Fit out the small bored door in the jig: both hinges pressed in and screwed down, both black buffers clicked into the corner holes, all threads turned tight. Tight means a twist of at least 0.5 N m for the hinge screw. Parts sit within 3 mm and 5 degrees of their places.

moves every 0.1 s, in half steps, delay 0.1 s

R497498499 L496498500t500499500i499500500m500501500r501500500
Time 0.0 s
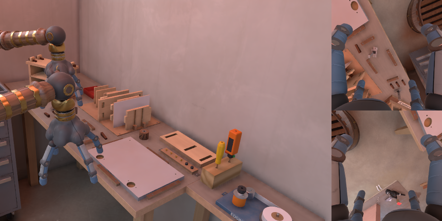C524 R437655470509599507575498434195t500390679i609500679m500609679r391500679e360588389 L396646584509600495447500415196t500610679i610500679m500390679r390500679e290592616

Rt500506500i494500500m500494500r506500500 Lt500494500i494500500m500506500r506500500
Rt500512500i489500500m500489500r511500500 Lt500488500i488500500m500512500r512500500
R496498502t500511500i489500500m500489500r511500500 Lt500489500i488500500m500511500r512500500
Rt500508500i489500500m500489500r511500500 Lt500492500i489500500m500511500r511500500
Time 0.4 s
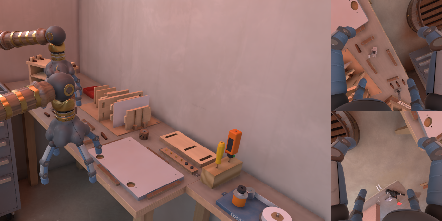C524 R437655470509599507575498434181t500400679i600500679m500600679r400500679e360588389 L396646584508600495447500415181t500600679i600500679m500400679r400500679e290592616

Rt500505500i489500500m500489500r511500500 Lt500495500i489500500m500511500r511500500
Rt500505500i489500500m500489500r511500500 Lt500495500i489500500m500511500r511500500
Rt500506500i489500500m500489500r511500500 Lt500494500i489500500m500511500r511500500
Rt500507500i489500500m500489500r511500500 Lt500493500i489500500m500511500r511500500
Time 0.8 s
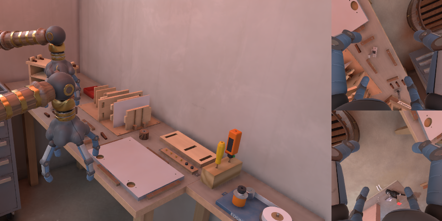C524 R437655470509599507575498434160t500408679i587500679m500587679r413500679e360588389 L396646584508600495447500415159t500592679i586500679m500413679r414500679e290592616

Rt500508500i489500500m500489500r511500500 Lt500492500i489500500m500511500r511500500
Rt500508500i489500500m500489500r511500500 Lt500491500i489500500m500511500r511500500
Rt500509500i489500500m500489500r511500500 Lt500491500i488500500m500512500r512500500
Rt500509500i488500500m500488500r512500500 Lt500491500i488500500m500512500r512500500
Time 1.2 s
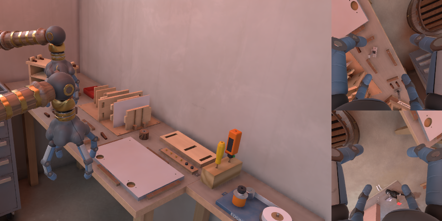C524 R437655470509599507575498434136t500418679i574500679m500574679r426500679e360588389 L396646584508600495447500415135t500581679i573500679m500427679r427500679e290592616

Rt500509500i488500500m500488500r512500500 Lt500491500i488500500m500512500r512500500
Rt500509500i488500500m500488500r512500500 Lt500491500i488500500m500512500r512500500
Rt500511500i488500500m500488500r512500500 Lt500489500i488500500m500512500r512500500
Rt500512500i487500500m500487500r513500500 Lt500488500i487500500m500512500r513500500
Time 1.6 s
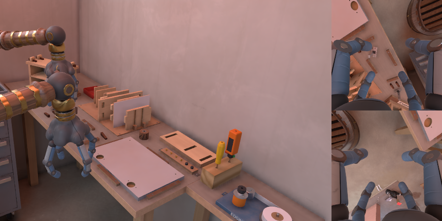C524 R437655470509599507575498434110t500430679i559500679m500559679r441500679e360588389 L396646584508600495447500415109t500570679i558500679m500441679r442500679e290592616

Rt500512500i487500500m500487500r513500500 Lt500488500i487500500m500513500r513500500
Rt500513500i494500500m500494500r506500500 Lt500487500i487500500m500513500r513500500
Rt500513499i494500499m500494499r506500499 Lt500487500i487500500m500513500r513500500
Rt500513499 Lt500487500i488500500m500512500r512500500
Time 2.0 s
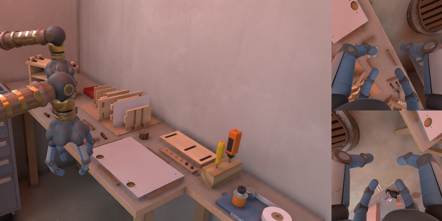C524 R437655470509599507575498434081t500446679i547500679m500547679r453500679e360588389 L396646584508600495447500415077t500553679i543500679m500457679r457500679e290592616

Rt500506498i488500497m500488497r512500497 Lt500487500i494500500m500506500r506500500
Rt500518493i468500487m500468487r532500487 Lt500487499i496500499m500505499r504500499
Rt500502501i501500501m500501501r499500501 Lt500494497i490500496m500510496r510500496
Rt500511497i490500496m500490496r510500496 Lt500482491i471500485m500530485r529500485
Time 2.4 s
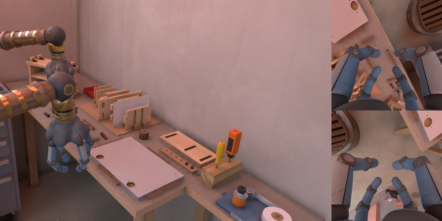C524 R437655470509599507575498434043t500463675i526500672m500526672r474500672e360588389 L396646584508600495447500415051t500536679i534500679m500466679r466500679e290592616

Rt500494504i517500506m500517506r483500506 Lt500499500i499500500m500501500r501500500
Lt500491497i490500495m500510495r510500495
Lt500508505i516500507m500484507r484500507
Lt500504503i512500505m500488505r488500505
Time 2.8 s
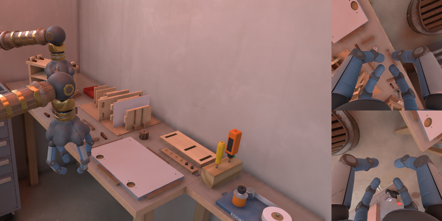C524 R437655470509599507575498434061t500459679i540500678m500540678r460500678e360588389 L396646584508600495447500415027t500527675i519500673m500481673r481500673e290592616

Rt500499500
hold
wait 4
R496496500 L496498500
R493496499
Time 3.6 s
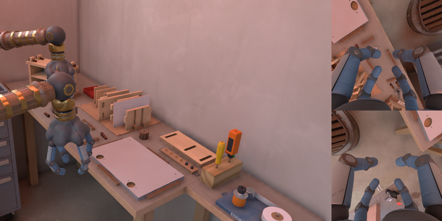C524 R437655470509599507575498434065t500458679i543500679m500543679r457500679e360588389 L396646584508600495447500415046t500533678i533500679m500468679r467500679e290592616

L496498500
hold
R498498501
hold
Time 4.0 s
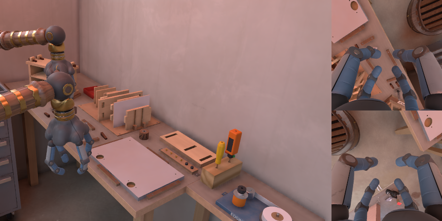C524 R437655470509599507575498434065t500458679i543500679m500543679r457500679e359588389 L395646584508600495447500415046t500533678i533500679m500468679r467500679e290592616

B502496500
B506489500
B510482501
B513476501
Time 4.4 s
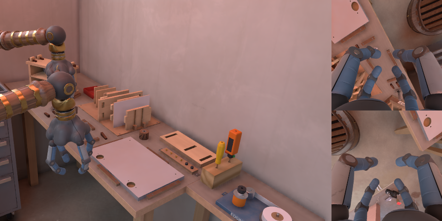C524 R438654470509599507575498434065t500458679i543500679m500543679r457500679e362588388 L397646583509599495447500415046t500533678i533500679m500468679r467500679e293592615

B516469502
B519463502
B522459502
B525455502
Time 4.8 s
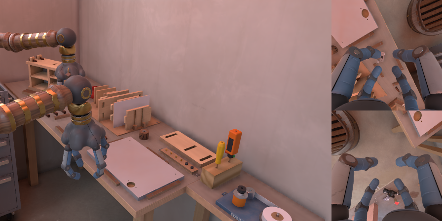C524 R453655465509599507576498435065t500457679i543500679m500543679r457500679e376588383 L411646578509599495447500415046t500533678i533500679m500468679r467500679e306592610

B527450502
B528447502
B529446502
B530444502
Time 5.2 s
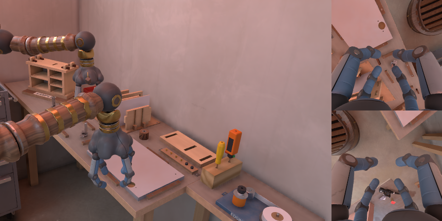C524 R476655456509599507576498435065t500457679i543500679m500543679r457500679e400588374 L433646569509600495448500415046t500533678i533500679m500468679r467500679e328592600

L496498500 B530443503
B530444503
B529445502
B528447502
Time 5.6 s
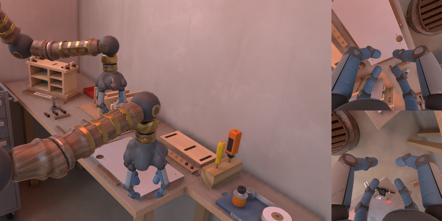C524 R503655447509599508577498436065t500458679i543500679m500543679r457500679e427588364 L459646559508600495448500414046t500533678i533500679m500468679r467500679e353592590

B527450503
B525454502
B522458501
B520464501
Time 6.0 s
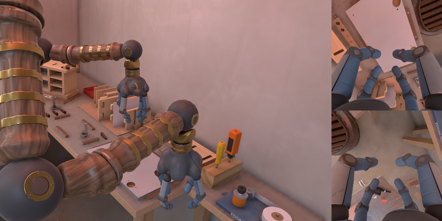C524 R527655438508599508577498436065t500458679i543500679m500543679r457500679e452588355 L482646551508600495449500414046t500533678i533500679m500468679r467500679e376592580

B517469502
B513475502
B509482501
B506489500
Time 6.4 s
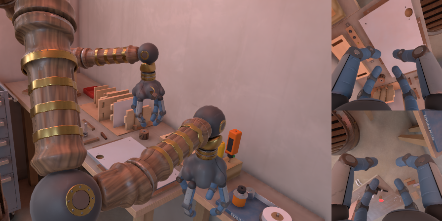C524 R542655433508599508577498437065t500458679i543500679m500543679r457500679e467588349 L497646546508600495449500414046t500533678i533500679m500468679r467500679e390593575

B503495500
hold
hold
hold
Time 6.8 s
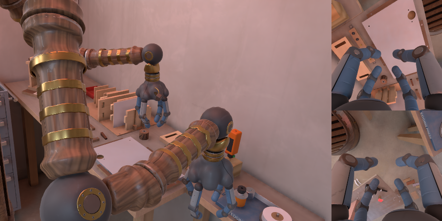C524 R545655432508599508577498437065t500458679i543500679m500543679r457500679e470588348 L500646544508600495449500414046t500533678i533500679m500468679r467500679e393593573

hold
hold
hold
R494498501
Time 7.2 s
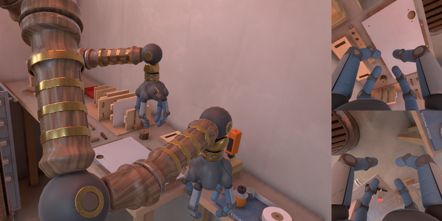C524 R545655433509599508577498437065t500458679i543500679m500543679r457500679e470588348 L500646545509600495449500414046t500533678i533500679m500468679r467500679e394592573

R489498501e494506506
R486500503500498500500e487512509
R482504505500496500500e483516511
R481504506502496499500e478518514
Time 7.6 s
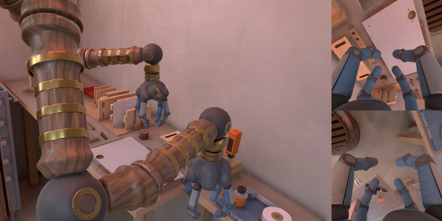C524 R544655433508599508578498437065t500458679i543500679m500543679r457500679e469590349 L500646544509600495449500414046t500533678i533500679m500468679r467500679e394592573

R481504506502496499500e471522518
R478504510501494497500e468526525
R475502514501494497500e465528528
R476498515501494497500e464530534
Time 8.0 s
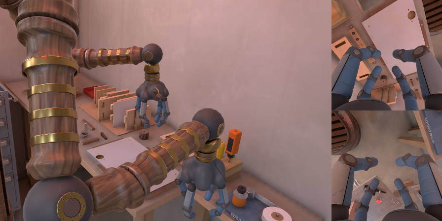C524 R540657434509599509580498440065t500458679i543500679m500543679r457500679e462594352 L500646544509600495449500414046t500533678i533500679m500468679r467500679e394592573

R478498519501494497500e462532539
R480494522503494496500e461534545
R484490525502492495500e461534549
R487486526502492495500e464534554
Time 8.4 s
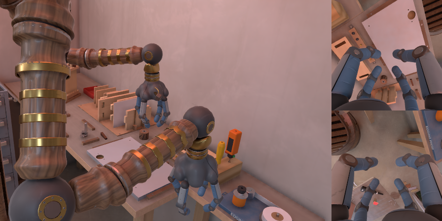C524 R536656439511599511583497444065t500458679i543500679m500543679r457500679e452601360 L500646544509600495449500414046t500533678i533500679m500468679r467500679e394592573

R492480527503492494500e466532558
R499474528502494492500e470532562
R504470528501494490500e475530566
R508466527500494488500e479528569
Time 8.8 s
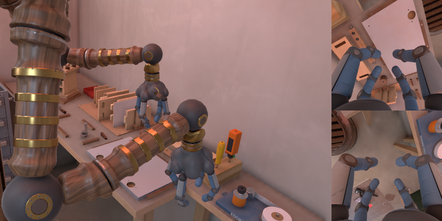C524 R535652445516598514586494449065t500457679i543500679m500543679r457500679e444607372 L500646544509600495449500414046t500533678i533500679m500468679r467500679e394592573

R514462525500496488500e486526570
R519458522500496488500e491524571
R523454517500496488500e496520568
R526452513499496487500e502516565
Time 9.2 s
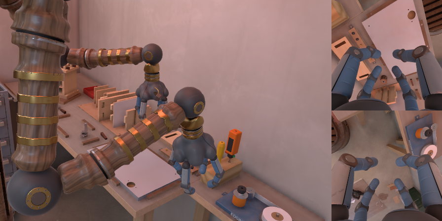C524 R539644450524596516587486453065t500457679i543500679m500543679r457500679e440613386 L500646545509600495449500414046t500533678i533500679m500468679r467500679e394592573

R527450508499498487500e505514563
R528450505498498488500e511512560
R529450502498498488500e515510556
R527454499498500488500e516508550
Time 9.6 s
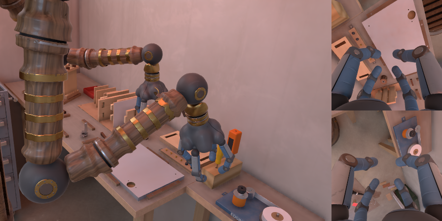C524 R545634452531594516586479454065t500457679i543500679m500543679r457500679e440616399 L500646545509600495449500414046t500533678i533500679m500468679r467500679e394592573

R525456495496500489500e515506544
R521458493497500490500e517504539
R518462492498502492500e517504534
R517468493498502492500e515502528
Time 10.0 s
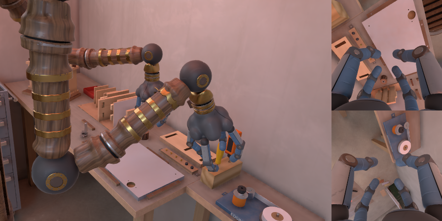C524 R552623452540591515585470456065t500457679i543500679m500543679r457500679e443617408 L500646545509600495449500414046t500533678i533500679m500468679r467500679e394592573

R512474493496500493500e513502523
R508480493497500495500
R504486498
R501494497
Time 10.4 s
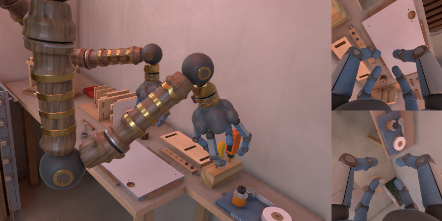C524 R556617450544589513583465456065t500457679i543500679m500543679r457500679e446617413 L500646545509600495449500414046t500533678i533500679m500468679r467500679e394592573

hold
hold
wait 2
R496498502
R498498505502498499500
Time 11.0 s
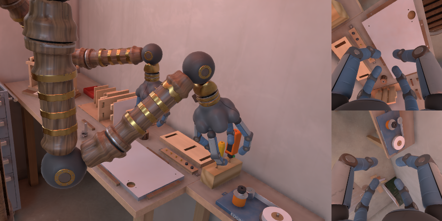C524 R556617450544589513583465456065t500457679i543500679m500543679r457500679e446617413 L500646545509600495449500414046t500533678i533500679m500468679r467500679e394592573

R499498510
R498498513503496501500
R500498516503494501500
R502498520504494500500
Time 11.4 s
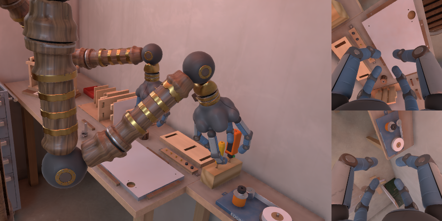C524 R556617452544589515583466457065t500457679i543500679m500543679r457500679e447617414 L500646545509600495449500414046t500533678i533500679m500468679r467500679e394592573

R502496524504492500500
R501494527504490500500
R503494530507490501500
R503494535509488500500
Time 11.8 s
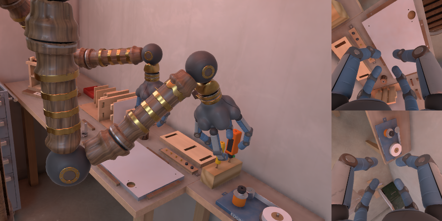C524 R557616457543588520586467461065t500457679i543500679m500543679r457500679e449617416 L500646545509600495449500414046t500533678i533500679m500468679r467500679e394592573

R506492536508486498500
R507488537508486498500
R506486540508486498500
R507486542508484498500
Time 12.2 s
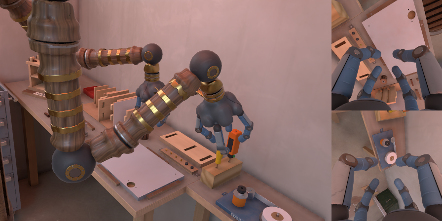C524 R559615466541586529589469468065t500457679i543500679m500543679r457500679e451617420 L500646545509600495449500414046t500533678i533500679m500468679r467500679e394592573

R510484543510484497500e525496520
R512480542510484497500e527496515
R515474549511480494500e534494516
R518468557512476493500e542494518
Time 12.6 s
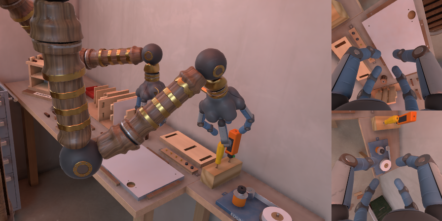C524 R561612474539584538592469475065t500457679i543500679m500543679r457500679e455617424 L500646545509600495449500414046t500533678i533500679m500468679r467500679e394592573

R518468554512474493500e543494515
R515470544510478492500e538492511
R512470539508480493500e534492508
R512468534507480492500e538492507
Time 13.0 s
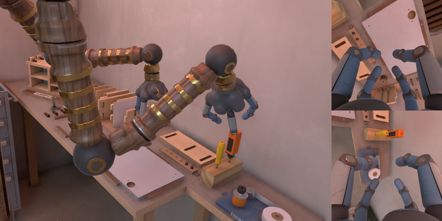C524 R565606486535579550593466489065t500457679i543500679m500543679r457500679e463615427 L500646545509600495449500414046t500533678i533500679m500468679r467500679e394592573

R513468532509480491500e538492502
R515468531509478491500e540490498
R515468528507478492500e542488497
R514470522506480490500e542488493
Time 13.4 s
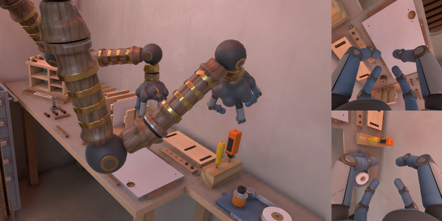C524 R569599494531574560592460502065t500457679i543500679m500543679r457500679e471614427 L500646544509600495449500414046t500533678i533500679m500468679r467500679e394593573

R512472518506480490500e542488488
R511472517504480491500e542486486
R511474512504480491500e541486484
R511478508504480491500e541486480
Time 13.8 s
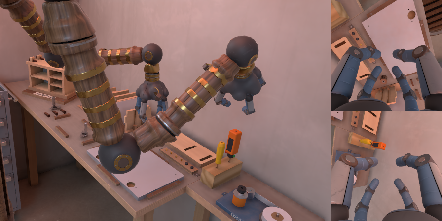C524 R572593499526570566588454514065t500457679i543500679m500543679r457500679e480611424 L500646545509600495449500414046t500533678i533500679m500468679r467500679e394592573

R509480504502480492500e539484476
R507484501501480493500e537484473
R507486496501482493500e535484469
R507490492501482493500e533484468
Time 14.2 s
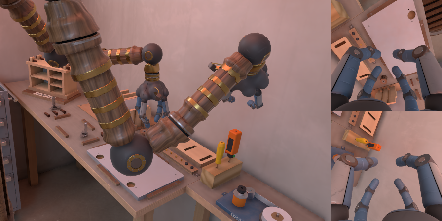C524 R575589501520568571582449526065t500457679i543500679m500543679r457500679e488608419 L500646545509600495449500414046t500533678i533500679m500468679r467500679e394592573

R506494490499482494500e531484465
R503498489499484494500e528484464
R501500486498486496500e525484463
R501502481498486496500e524484461
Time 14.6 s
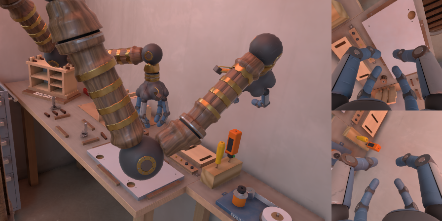C524 R577588499514568572575445537065t500457679i543500679m500543679r457500679e494605411 L500646544509600495449500414046t500533678i533500679m500468679r467500679e394592573

R500506479498486496500e522484461
R499508478499486498500e520484462
R498510476498488501500e517482461
R499510473497490499500e515482462
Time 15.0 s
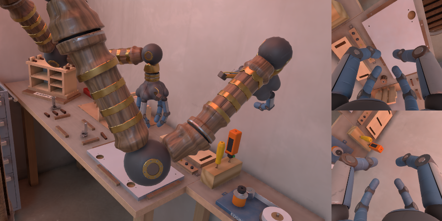C524 R577590494507568573568443547065t500457679i543500679m500543679r457500679e497602402 L500646544509600495449500414046t500533678i533500679m500468679r467500679e394593573

R496512472497490499500e512484464
R494514473498490501500e513486465
R494514473496492502500e511486466
R494512473496492502500e509484467
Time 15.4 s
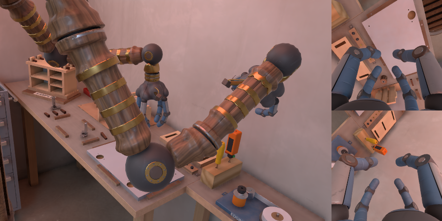C524 R577593488501570572564444553065t500457679i543500679m500543679r457500679e499599394 L500646544509600495449500414046t500533678i533500679m500468679r467500679e394593573

R495512475498492501500e509484470
R494514476499494503500e505488472
R495512478499496503500e506488474
R496510480498496501500e506488478
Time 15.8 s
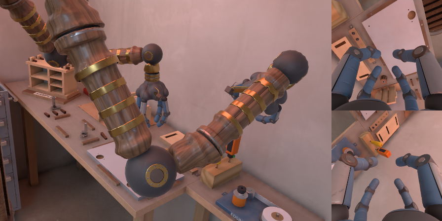C524 R577597482497571571562446557065t500457679i543500679m500543679r457500679e499597387 L500646544509600495449500414046t500533678i533500679m500468679r467500679e394593573

R492508482498496501500e505490481
R493508483498496501500e505490484
R495506487e505490488
R494504489499498503500e506492490
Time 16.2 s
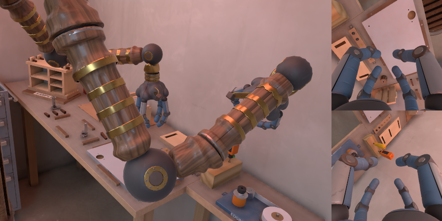C524 R576599478494571570561447559065t500457679i543500679m500543679r457500679e499596382 L500646544509600495449500414046t500533678i533500679m500468679r467500679e394593573

R493504492e506494494
hold
hold
R496498500
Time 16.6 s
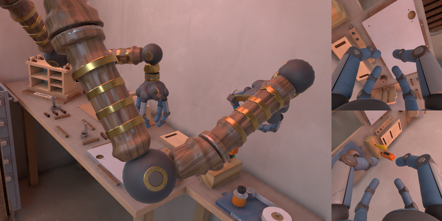C524 R576600476492571570561448560065t500457679i543500679m500543679r457500679e499595380 L500646544509600495449500414046t500533678i533500679m500468679r467500679e394592573

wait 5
R496496500499498498500
R496496502498498496500
R499496503497496495500e514488492
R499494503493494492500e520482487
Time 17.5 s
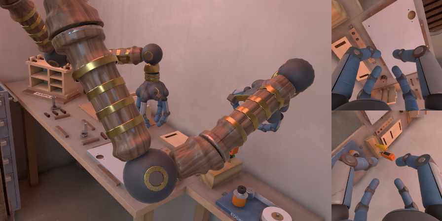C524 R576600476493572569560448561065t500457679i543500679m500543679r457500679e499595380 L500646544509600495449500414046t500533678i533500679m500468679r467500679e394592573

R501492502491494489500
R502492504491492487500e526474486
R503490505490488485500e531466478
R503492505489488483500e534464479
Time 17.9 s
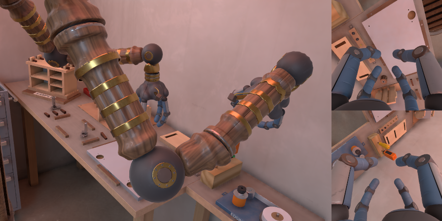C524 R577599477495576564553447567065t500457679i543500679m500543679r457500679e503590377 L500646544509600495449500414046t500533678i533500679m500468679r467500679e394592573

R502492504486486483500e534462479
R503492501485486481500e538456477
R504494503484484479500e538452477
R503494501483482477500e538448477
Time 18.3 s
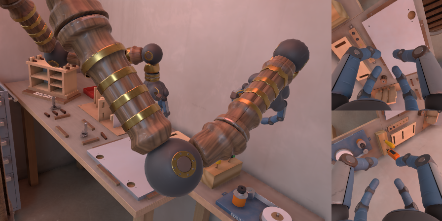C524 R578598477499583555538449577065t500457679i543500679m500543679r457500679e510582372 L500646544509600495449500414046t500533678i533500679m500468679r467500679e394593573

R501496497481482478500e538446477
R502498495481482478500e539444479
R502498495482480480500e537440480
R501500490480480481500e535438481
